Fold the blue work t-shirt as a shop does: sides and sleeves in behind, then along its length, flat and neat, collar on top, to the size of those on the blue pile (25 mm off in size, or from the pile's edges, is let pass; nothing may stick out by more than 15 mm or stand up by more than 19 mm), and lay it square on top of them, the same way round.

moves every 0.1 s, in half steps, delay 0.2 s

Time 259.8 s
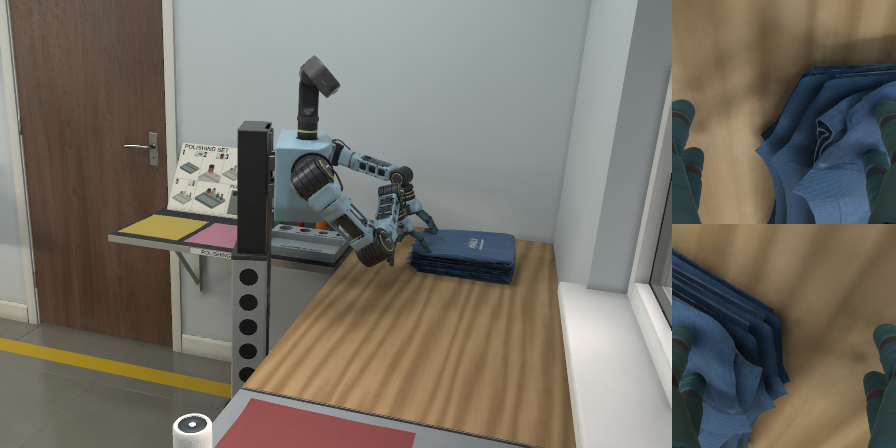C518 R565684756534594506408535484112t518435631i519566631m481566631r481435632e531654681 L579684813533594490590465475112t519566631i519434632m481434632r481566631e493620853

R496468497r500498500 L499466498
R499472498r500497499 L498472496
R499478498 L498478496
R499486498
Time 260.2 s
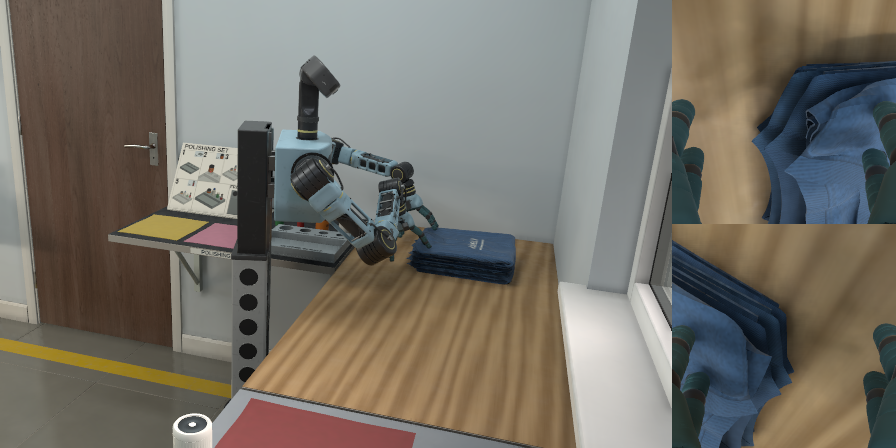C518 R565681756534594506408535484112t518434632i519566631m481566631r481437632e532653682 L579680814533594490590465475112t519565631i519434632m481434632r481566632e493619854

hold
L497496499
hold
hold
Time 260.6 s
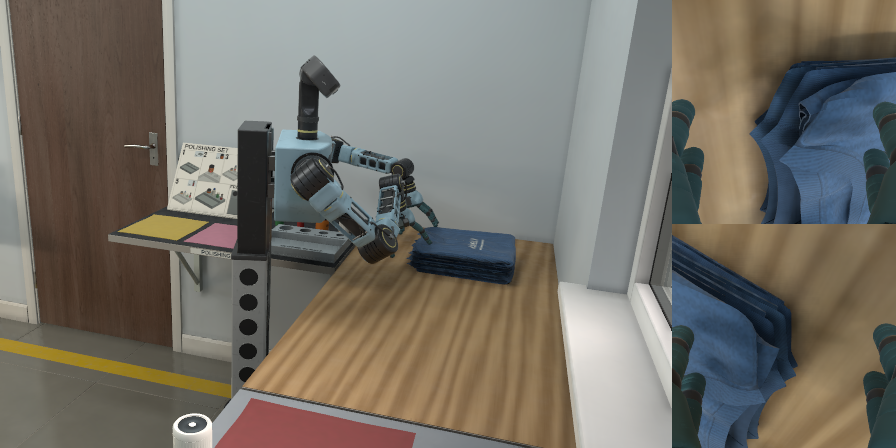C518 R565677756534594506408535484112t518434631i519566631m481566631r481434631e533652682 L579677813533594490590466475112t518565631i519434632m481434632r481567631e493618854

hold
R496498497499500503500 L497498499
R493498499 L496496502501500502500
R487494497499498503500 L492494506502500504500
R483492497500496504500 L490492512503500505500
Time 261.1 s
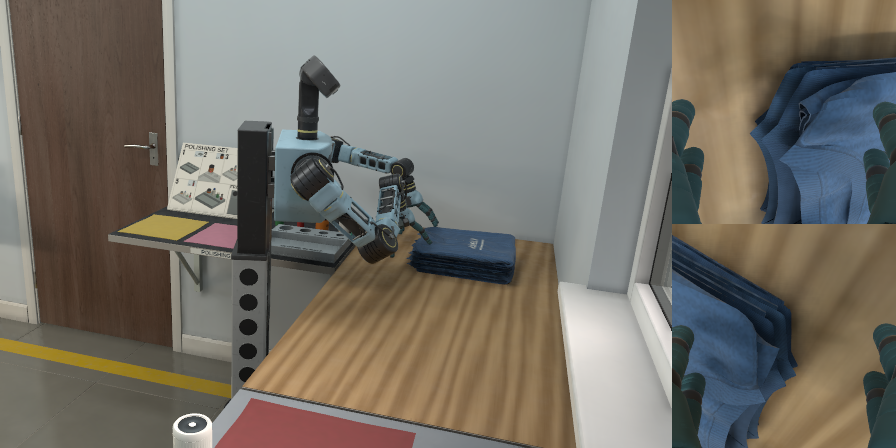C518 R565677756534594506408535484112t518434631i519566631m481566631r481434631e533652682 L579677814533594490590466475112t518565631i519434632m481434632r481567631e493618854

R477490494499496507500 L484490517502500508500
R472488494498496510500 L482488522503500510500
R468488494496494511500 L480486526503500510500
R466488495496494511500 L480488526503500510500
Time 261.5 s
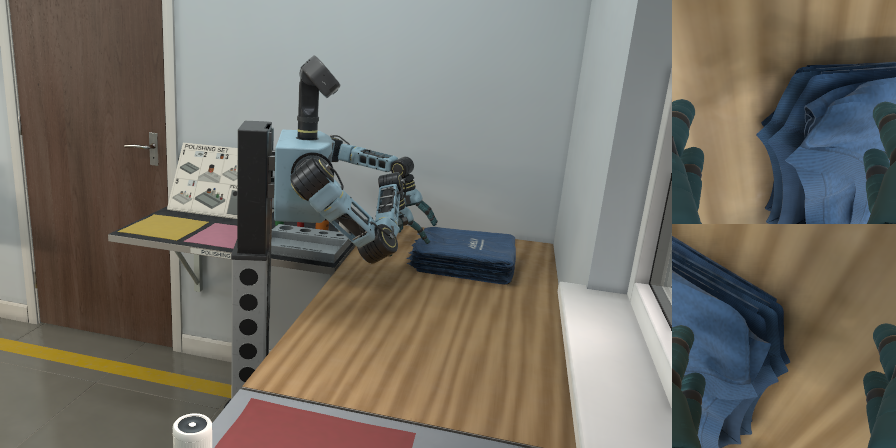C518 R562676756531595506407532483112t518434631i519566631m481566631r481434631e532652683 L577676815530595491591468474112t518565631i519434632m481434632r481567631e492617854

R466490495498494510500e504496503 L479490524503500510500
R468490494498494510500e509494500 L480490523503500510500
R470494493498494510500e508492498 L480492523504500512500
R470496495496494511500e505494502 L482494522504500512500
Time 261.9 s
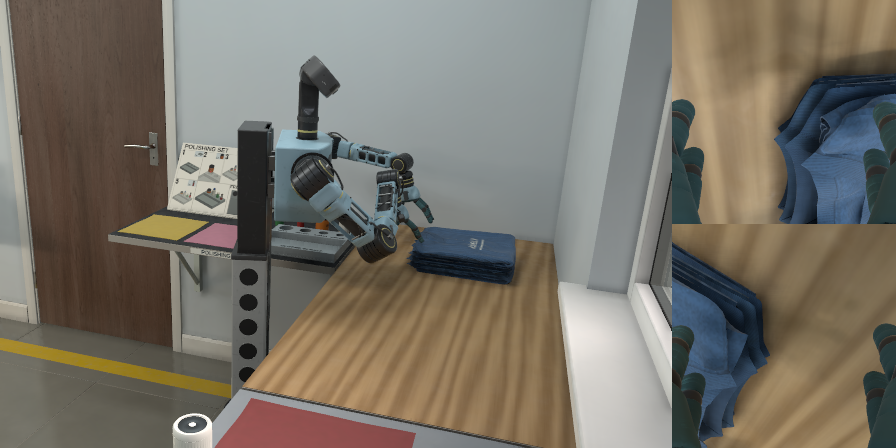C518 R557674755525597505406526479112t518434631i519566631m481566631r481434631e532653683 L574674820525597493593474474112t518566631i519434632m481434632r481567631e490614855

R470500495496494511500e504494500 L482498522503500510500
R473502496496494511500e506494499 L483502520503500510500
R475506495498494510500e507494496 L484506517503500510500
R478508496499496507500e506494495 L488510515504500507500
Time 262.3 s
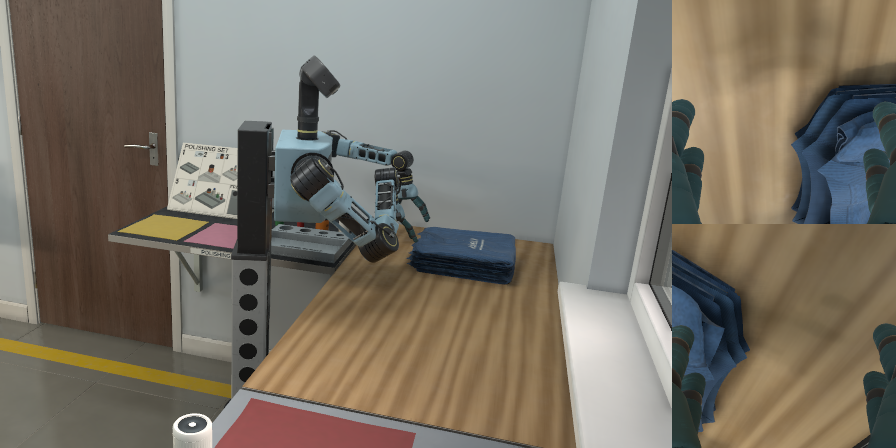C518 R552674755519598504405520475112t518434631i519566631m481566631r481434631e533652683 L571674824519598494594480473112t518566631i519434632m481434632r481566631e489613855

R482514496498496505500e507496492 L488514513503500505500
R483518497e507496492 L490518512
R487526497499498503500e506496490 L490524507
R490528498e505496488 L494528505
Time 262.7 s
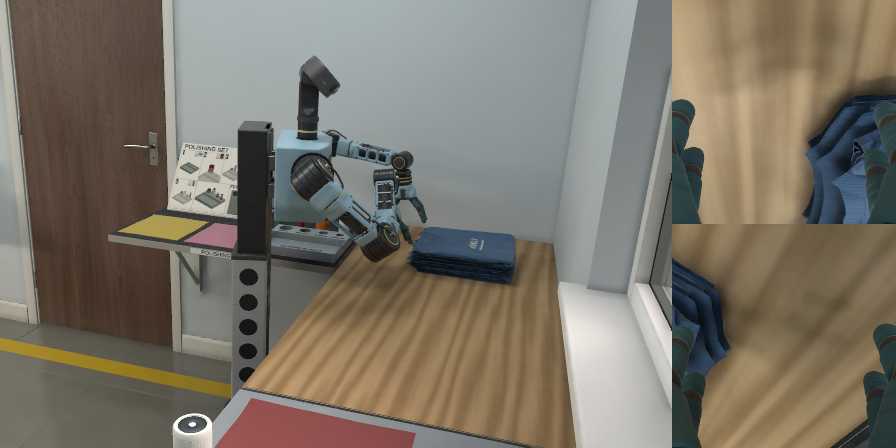C518 R548675754515599504405515473112t518434631i519566631m481566631r481434631e534651682 L569675827515599496595485473112t518566631i519434632m481434632r481566631e489612855

R495530498e507496487 L496528502
R497526499e508494489 L497526499
R499522498e509492491 L498520496
R499514498e510490493 L498514496
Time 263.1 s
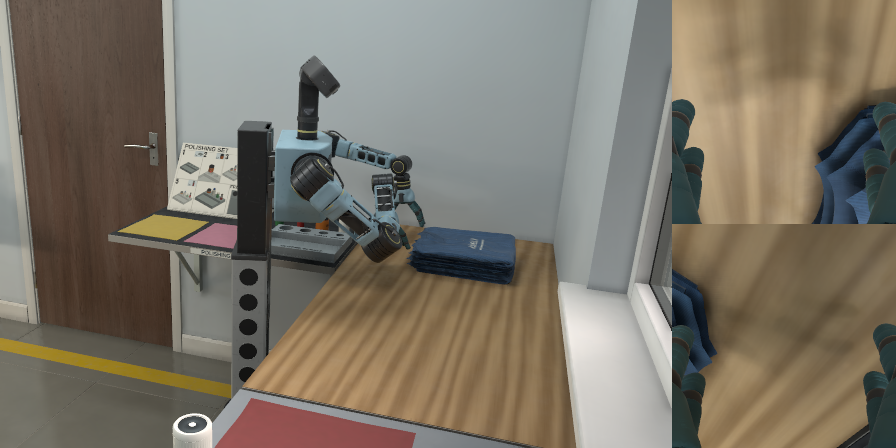C518 R547680754514599503405514472112t518434631i519566631m481566631r481434631e535650680 L568680829514599496595486473112t518566631i519434632m481434632r481566631e489613855

R499508498e512486494 L498508496
R502502499e514484497 L500502496
R505500502e515482499 L504500494
R508498503e513482500 L504498491
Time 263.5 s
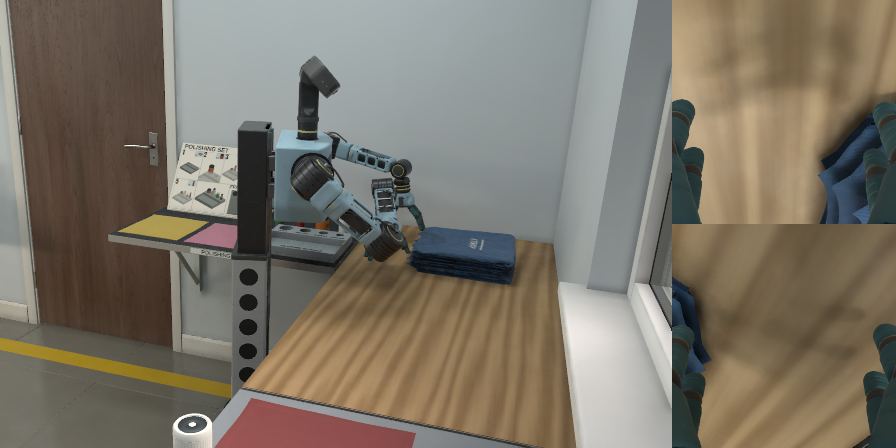C518 R547683754514599503405514472112t518434631i519566631m481566631r481434631e537649679 L568683829514599496595486473112t518566631i519434632m481434632r481566631e489614855

R511498504e514480502 L505498488
R513498503e514480502 L504498487
R513498504 L506498486
R513498504 L507498487
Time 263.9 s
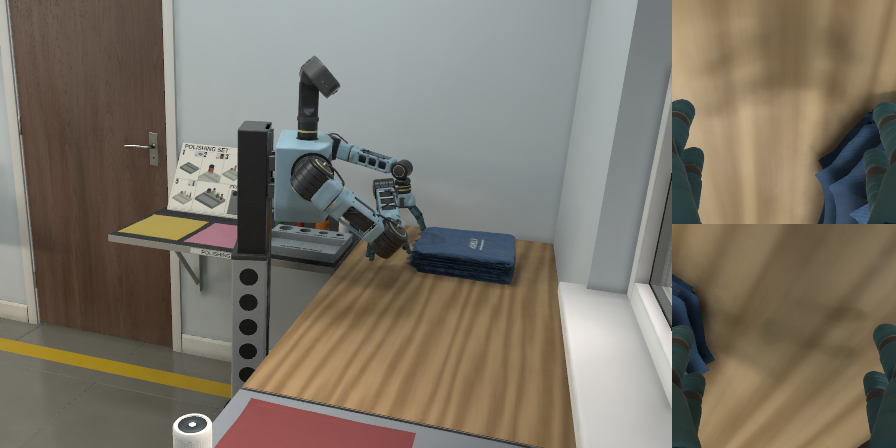C518 R548683755514599503405514472112t518434631i519566631m481566631r481434631e539646678 L569683828514599496595486473112t518566631i519434632m481434632r481566631e490615855

R512500505 L507498487
R511500504 L505498488
R508498503 L504498489
R505498502 L503498492
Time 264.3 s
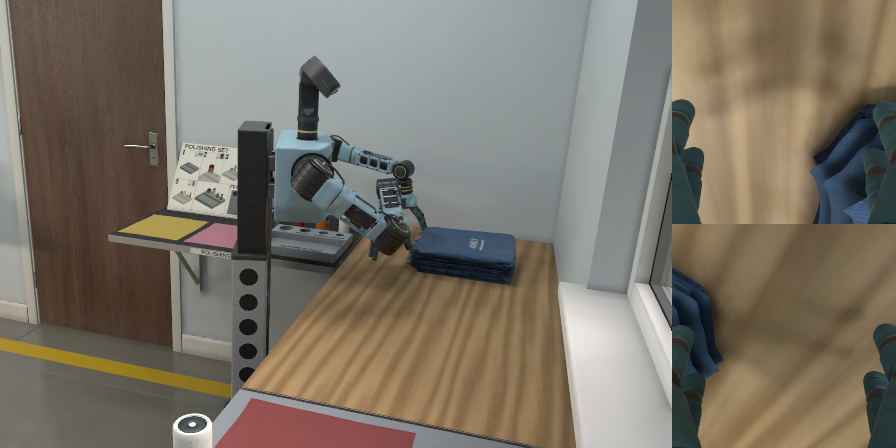C518 R551683756514599503405514472112t518434631i519566631m481566631r481434631e541644679 L570683826514599496595486473112t518566631i519434632m481434632r481566631e492617854

hold
hold
hold
hold
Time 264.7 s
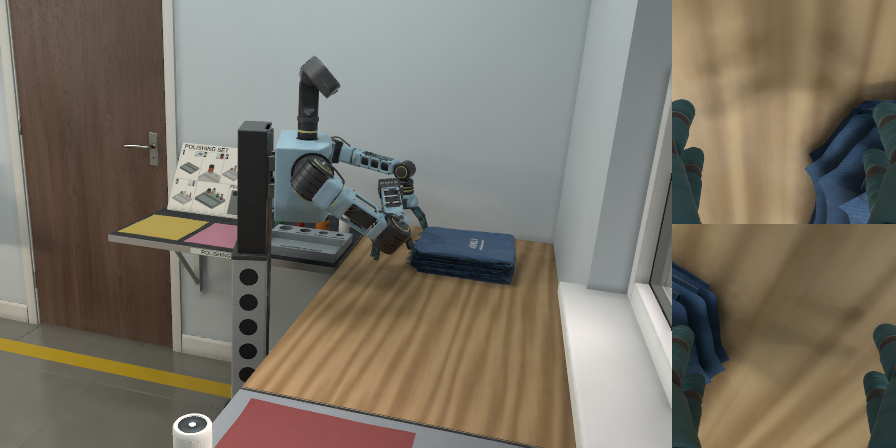C518 R552683757513599504405514472112t518434631i519566631m481566631r481434631e541643680 L571683825514599496595486473112t518566631i519434632m481434632r481566631e493618854

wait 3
Le503492501
L497498499
R496498496 L495498503
R489498492 L492498506
R481496489 L488496511
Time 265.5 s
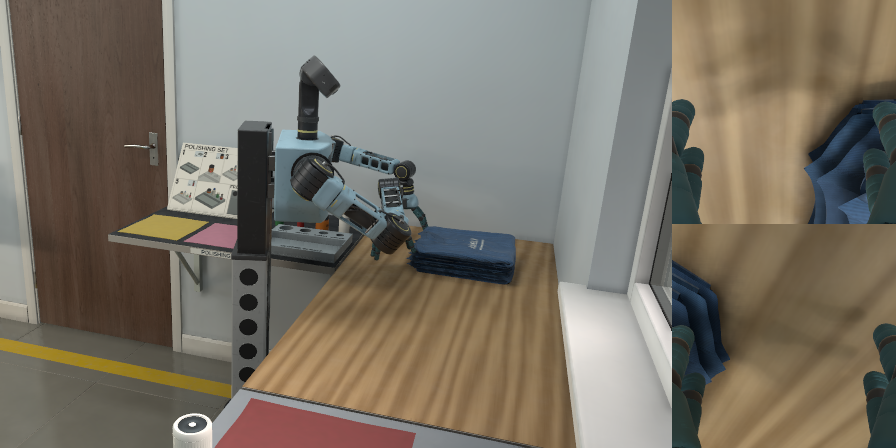C518 R552683757514599504405514472112t518434631i519566631m481566631r481434631e541643680 L571683825514599496595486473112t518566631i519434632m481434632r481566631e493617854

R476494488 L485492514
R471492488e503498492 L482490518
R471488488e507492492 L483486520
R474484488e512486492 L484484517
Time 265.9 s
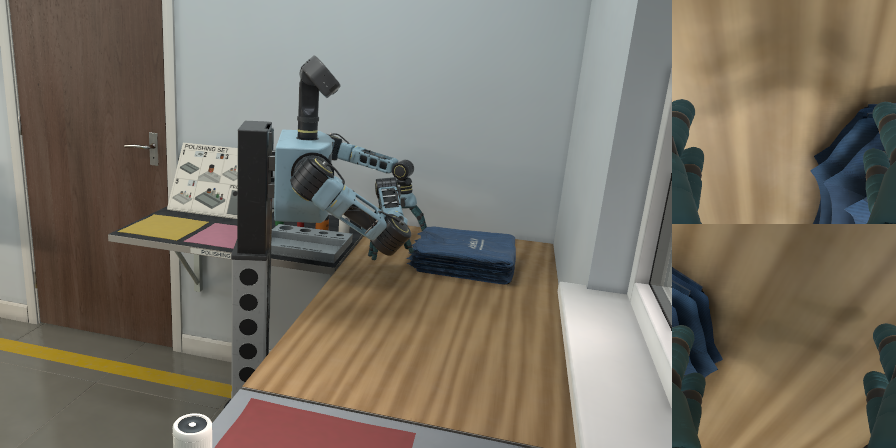C518 R550683756514599504405514472112t518434631i519566631m481566631r481434631e541644679 L570683826514599496595486473112t518566631i519434632m481434632r481566631e491615854

R478480488e512482494 L486478516
R481476489e514478497 L487476513
R484474490e514478497 L489472510
R487474493e513478500 L492472506e496478502
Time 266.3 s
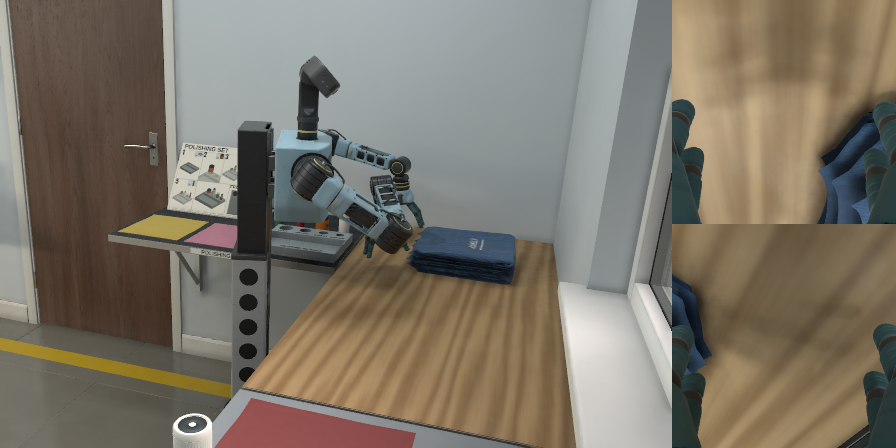C518 R545680754514599504405514472112t518434631i519566631m481566631r481434631e542642677 L567680830514599496595486473112t518566631i519434632m481434632r481566631e488612855

R488476495e513478500 L493474504e498480501
R492478497e513480500 L495478503e498482501
R494484496e514480502 L494484501e500486500
Re509484500 L497488499e503490501
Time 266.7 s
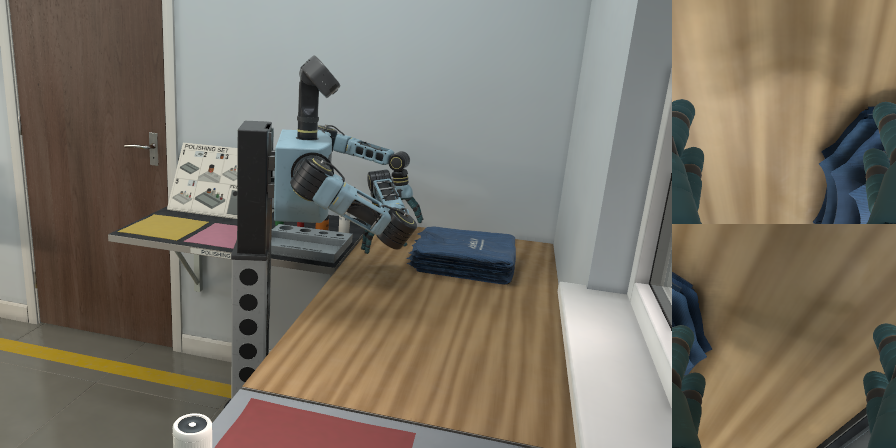C518 R544676753514599504405514472112t518434631i519566631m481566631r481434631e544638677 L566676831514599496595486473112t518566631i519434632m481434632r481566631e486608856

hold
hold
R499498498
hold
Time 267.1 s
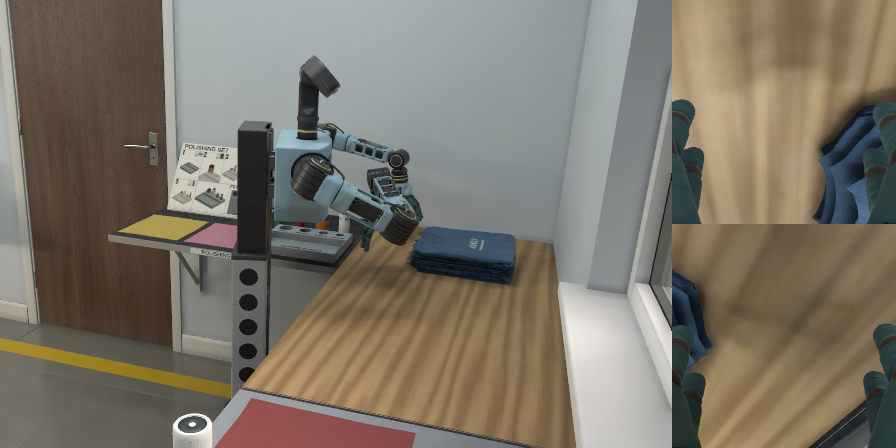C518 R543674753514599504405514472112t518434631i519566631m481566631r481434631e546635677 L566674832514599496595486473112t518566631i519434632m481434632r481566631e486606856

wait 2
R497498495501500497500 L497494499
R497496490502500495500e507486492 L497490499500498496500
R496492484504502489500e512478483 L498484496498498492500
R497490477505502484500e515472477 L498476496497498486500
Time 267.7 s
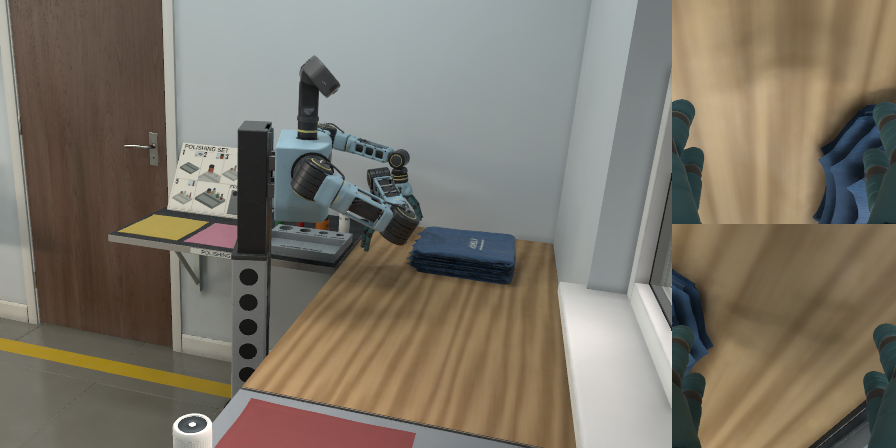C518 R543674753514599504405515472112t518434631i519566631m481566631r481434631e546635677 L566674832514599496595486473112t518566631i519434632m481434632r481566631e486606856

R497486468506502477500 L499466498495498482500
R498484461508502471500e506486481 L499458498495498478500e460490500
R501484457509502469500e505488462 L501454497495498476500
R505484453510502466500 L501452497495498473500
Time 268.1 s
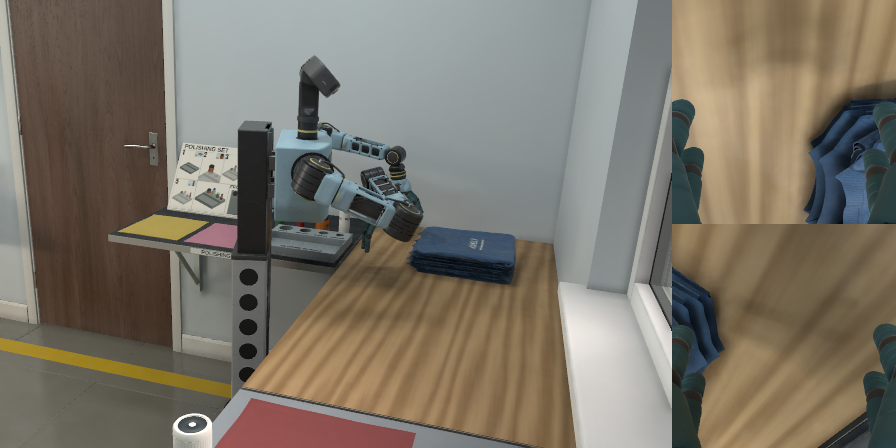C518 R543672749524597506407525473112t518434631i519566631m481566631r481434631e548631673 L566670832522597494594477475112t518566631i519434632m481434632r481566631e482606856

R510486453510502466500 L505450497495498471500
R512488453510502466500 L504456496495496471500e458494497
R514490457510502466500 L506458495494496474500
R519490457509502464500 L508460494494496474500
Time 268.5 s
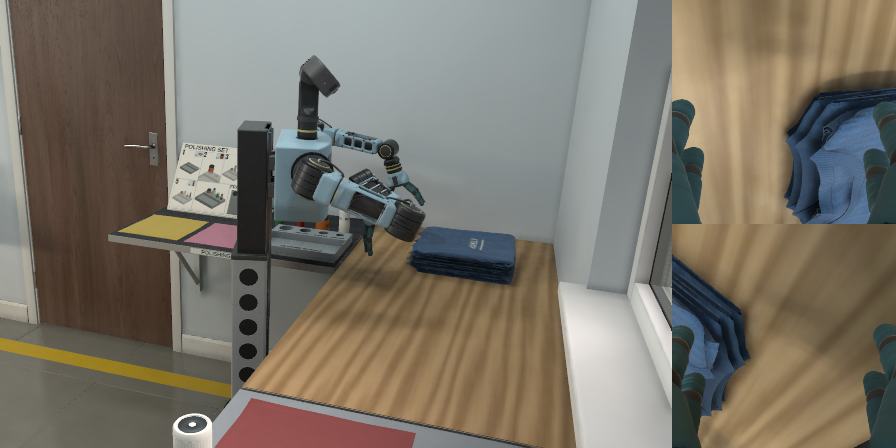C518 R545670741543590511414545476112t518434631i519566631m481566631r481434631e549629666 L567662831536593492590463477112t518566631i519434632m481434632r481566631e474603856

R521490458509502464500 L510462493494498474500
R526492458507502465500 L512464492493498472500
R528494459510504466500 L513466491493498472500
R531496460510504466500 L515466490495498471500
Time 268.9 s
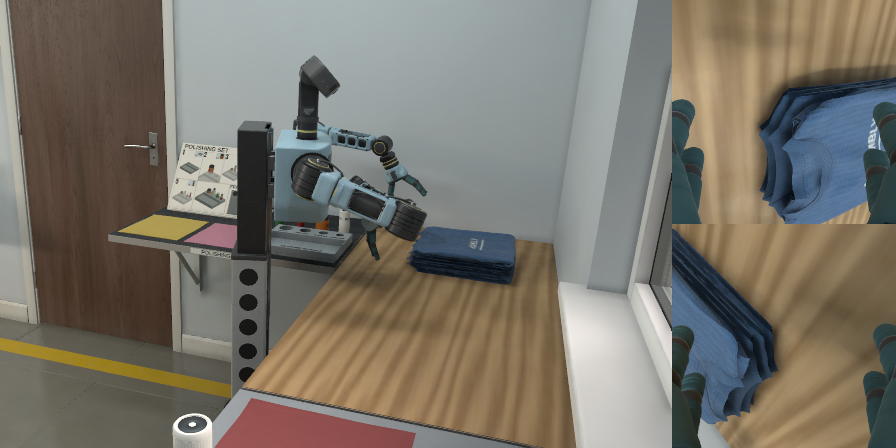C518 R548668735561578515425563480112t518434631i519566631m481566631r481434631e549627659 L569656831550586489584449480112t518566631i519434632m481434632r481566631e468602855

R533496459510504466500 L518468491495496471500
R537498459509502464500 L518470491495496473500
R541500461509502464500e487496457 L520472490494498474500
R542500463508502467500e485500458 L519474488494498474500
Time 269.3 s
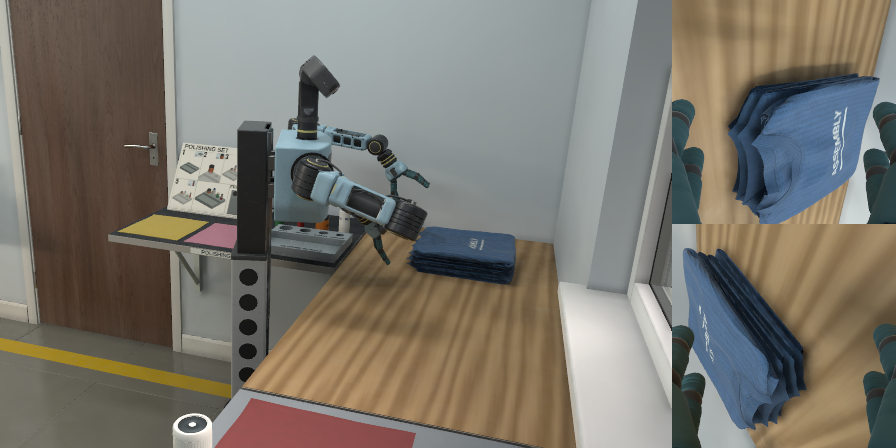C518 R554667728575563518438577485112t518434631i519566631m481566631r481434631e548625652 L572650829564576487574435484112t518566631i519434632m481434632r481566631e463602854

R537502468508502471500 L517478489495498476500
R533502472505502475500 L516482492496498479500
R523500479504502482500 L512488494497498486500
R518500487503502487500 L508492494497498490500
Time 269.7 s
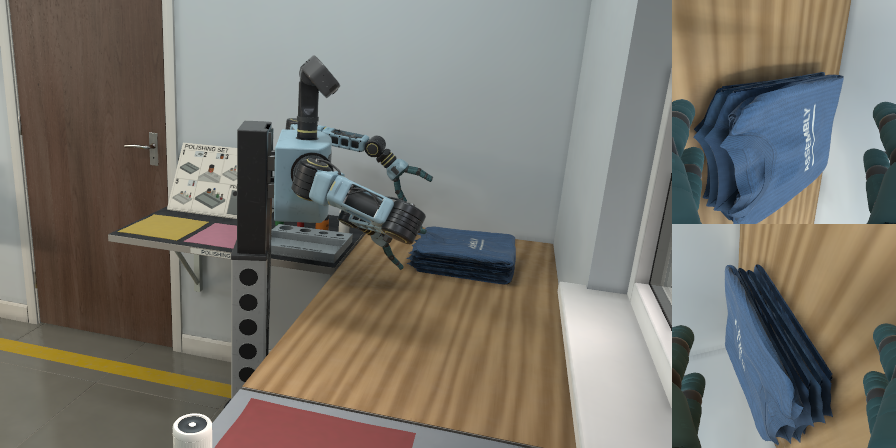C518 R562667722586548520454588489112t518434631i519566631m481566631r481434631e546624645 L576646828574566486565425487112t518566631i519434632m481434632r481566631e461602854

hold
hold
R498500496
hold
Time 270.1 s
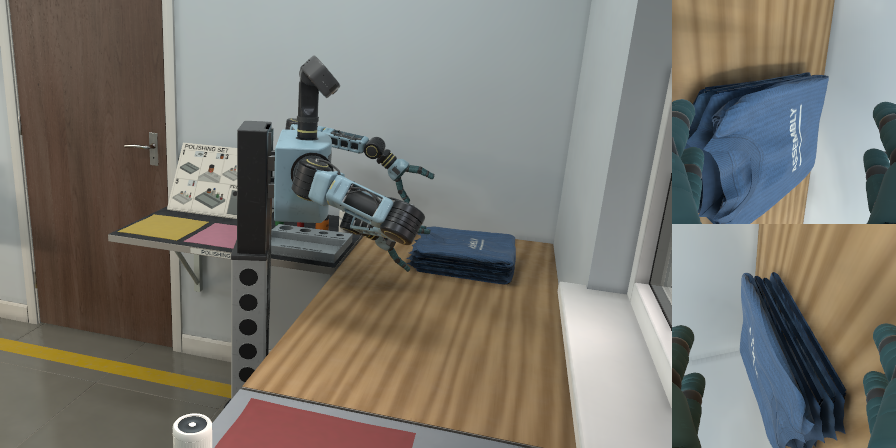C518 R565667720589541519460591491112t518434631i519566631m481566631r481434631e545623642 L578645827577562485561421489112t518566631i519434632m481434632r481566631e461602854

hold
hold
hold
hold
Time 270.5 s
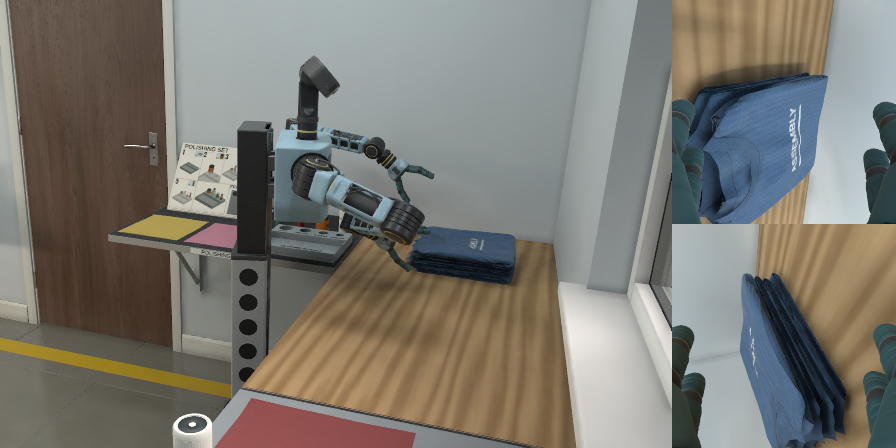C518 R565667720589541519460591491112t518434631i519566631m481566631r481434631e545623642 L578645827578561485560421489112t518566631i519434632m481434632r481566631e461602854

hold
hold
hold
hold
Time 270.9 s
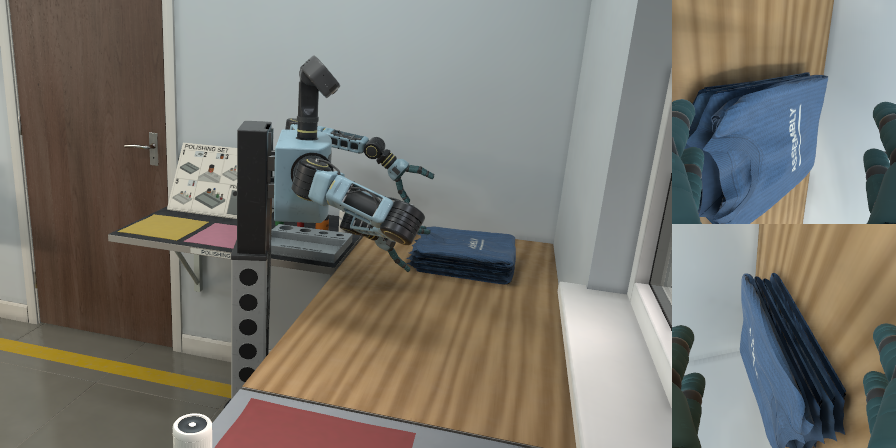C518 R565667720589541519460591491112t518434631i519566631m481566631r481434631e545624642 L578645827578561485560421489112t518566631i519434632m481434632r481566631e461602854

done
